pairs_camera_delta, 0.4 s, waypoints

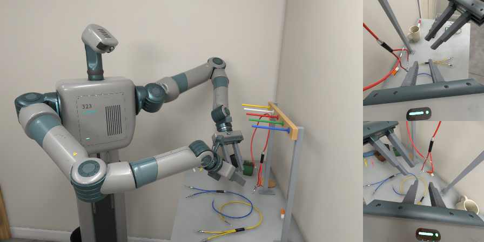R 218 228 1010, 61 47 64, 61 24 -75, 36. L 231 203 1099, 19 90 -40, -96 8 -28, 36. Camera 1554, 0 -96 -29

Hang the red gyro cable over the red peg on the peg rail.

R: position x=-86 y=-1 z=-19 rotation rx=-1.1 ry=-0.8 rz=+1.5 | L: position x=-33 y=+6 z=+25 rotation rx=+4.4 ry=+7.9 rz=+4.4
